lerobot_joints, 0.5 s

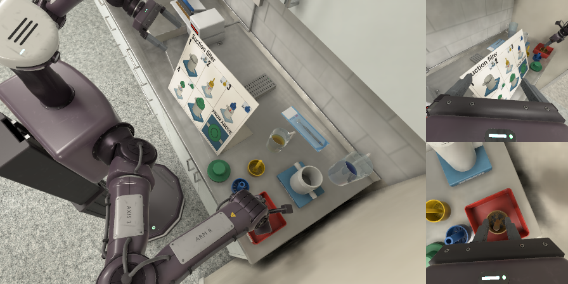R joints 55 135 -75 124 -49 2 -56, 251 -584 85, 29 -21 -93, -60 -80 0, 36. L joints 75 58 -42 121 -65 14 -91, 473 56 312, 32 -78 -54, -93 -35 -4, 110. Torso joints 734. Base. Camera 39 -499 900, 34 25 -91, 66 -75 4
{"right_j1.pos": 54.8, "right_j2.pos": 135.4, "right_j3.pos": -75.1, "right_j4.pos": 124.1, "right_j5.pos": -48.8, "right_j6.pos": 2.3, "right_j7.pos": -55.9, "right_grip.pos": 33, "left_j1.pos": 74.5, "left_j2.pos": 57.6, "left_j3.pos": -42.4, "left_j4.pos": 120.9, "left_j5.pos": -65.4, "left_j6.pos": 14.0, "left_j7.pos": -90.7, "left_grip.pos": 100, "t1.pos": 733.5, "forward.pos": 0.0, "left.pos": 0.0, "turn_left.pos": 0.0}

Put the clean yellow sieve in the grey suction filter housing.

{"right_j1.pos": 55.3, "right_j2.pos": 138.1, "right_j3.pos": -67.6, "right_j4.pos": 124.8, "right_j5.pos": -54.9, "right_j6.pos": 7.3, "right_j7.pos": -54.5, "right_grip.pos": 33, "left_j1.pos": 74.6, "left_j2.pos": 57.6, "left_j3.pos": -42.3, "left_j4.pos": 120.9, "left_j5.pos": -65.4, "left_j6.pos": 14.1, "left_j7.pos": -90.6, "left_grip.pos": 100, "t1.pos": 732.7, "forward.pos": 0.1, "left.pos": -0.1, "turn_left.pos": 0.0}
